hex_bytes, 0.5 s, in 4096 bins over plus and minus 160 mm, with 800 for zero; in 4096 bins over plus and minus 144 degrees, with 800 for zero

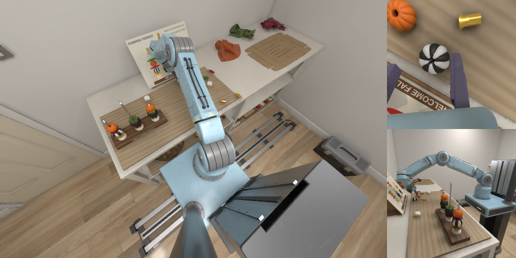R -109 611 719, 53 84 -15, -25 -1 -97, 69. Camera 703, 0 89 46, 100 0 0

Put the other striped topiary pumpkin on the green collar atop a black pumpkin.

7B47E68B58017FF7FD09D
